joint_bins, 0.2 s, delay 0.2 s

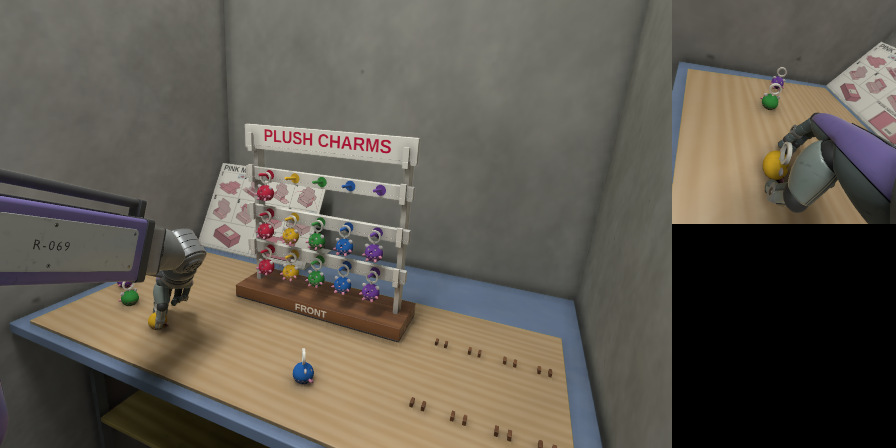R joints -11 68 19 42 -51 -56, 533 212 35, -17 16 -97, 66 75 1, 47, tips 15 17 122, 23 79 123, 6 79 123, -8 29 71, -17 30 63. Torso joints 695. Base. Camera 16 -500 515, 84 46 -30, 49 -87 4

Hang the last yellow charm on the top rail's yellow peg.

130 129 135 129 116 112 139 128 128 128 128 128 128 128 129 128 128 128 129 128 129 129 128 128 128 128
